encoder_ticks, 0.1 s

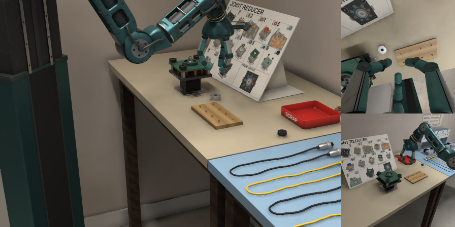R joints -54 21 103 24 -91 149, 307 386 992, 0 0 -100, 5 -100 0, 35, tips 0 -26 153, 23 13 152, -23 13 152. Torso joints 779. Base. Camera 953 -1066 1477, -46 81 -38, 88 48 -3
1436,2285,3218,2321,1017,3738,35,0,-26,153,23,13,152,-23,13,152,779,0,0,2048

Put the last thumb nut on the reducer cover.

1514,2292,3169,2348,1035,3678,36,0,-26,153,23,13,152,-23,13,152,779,0,0,2048
